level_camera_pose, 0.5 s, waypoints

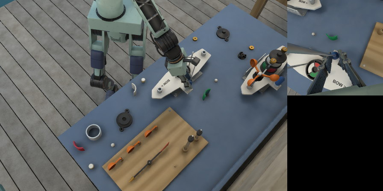R 203 900 545, 43 90 -8, -16 -1 -99, 23. Base. Camera 1004, 0 88 47, 100 0 0
R551725386543590492484499401023 B500500500

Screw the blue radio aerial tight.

R551726387528591469425501434013
